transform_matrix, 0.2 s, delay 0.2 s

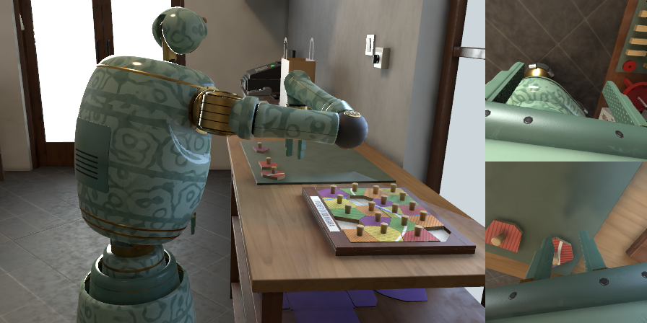R 447 -225 880, 0 -1 -100, -3 -100 1, 36. L 348 255 492, -1 0 -100, 65 -76 0, 110. Base. Camera -627 -1061 1243, 68 68 -28, 71 -71 2
right matrix: 0.999 -0.032 0.001 0.447 -0.032 -0.999 -0.010 -0.225 0.001 0.010 -1.000 0.880; gripper: 0.036
left matrix: 0.764 0.645 -0.007 0.348 0.645 -0.764 -0.003 0.255 -0.007 -0.003 -1.000 0.492; gripper: 0.110
base: 0.000 0.000 0.000

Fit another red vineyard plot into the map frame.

right matrix: 0.993 -0.119 0.000 0.459 -0.119 -0.993 0.001 -0.128 0.000 -0.001 -1.000 0.867
left matrix: 0.764 0.645 -0.007 0.348 0.645 -0.764 -0.004 0.255 -0.008 -0.002 -1.000 0.491
